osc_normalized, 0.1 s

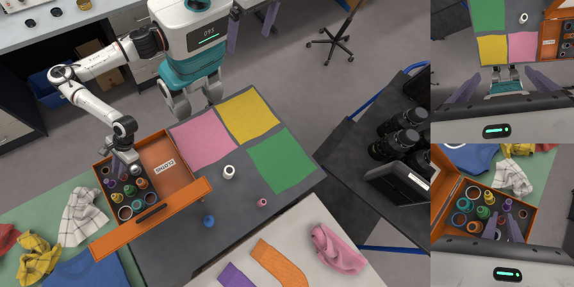R 363 -587 960, 11 -49 -87, -98 -21 0, 26. L 373 -9 1338, 0 0 -100, 0 -100 0, 128. Base. Camera 758 -439 1849, -29 26 -92, 58 81 5

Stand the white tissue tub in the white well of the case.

[0.011, 0.049, 0.101, 0.007, 0.010, 0.029, 0.55, 0.000, 0.000, 0.000, 0.000, 0.000, 0.000, -1.00, 0.000, 0.000, 0.000]
